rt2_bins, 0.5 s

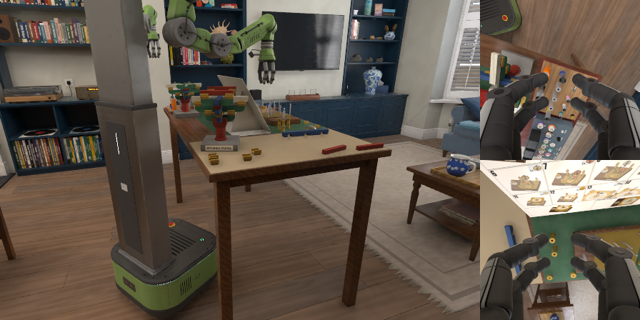R 482 -300 1066, 0 1 -100, 62 78 1, 28, tips 18 -22 147, 18 22 146, -18 22 147, -18 -22 147. L 482 573 1199, 0 -1 -100, 27 96 0, 30, tips 18 23 146, 18 -23 146, -18 -23 147, -18 23 147. Base. Camera -766 -1085 1158, 75 57 -33, 60 -80 -1

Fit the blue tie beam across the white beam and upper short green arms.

0 111 35 88 128 127 126 198 128 128 128 128 128 128 128 128 128 128 128 128 128 128 128 128 128 128 194 128 128 128 128 128 128 128 128 128 128 128 128 128 128 128
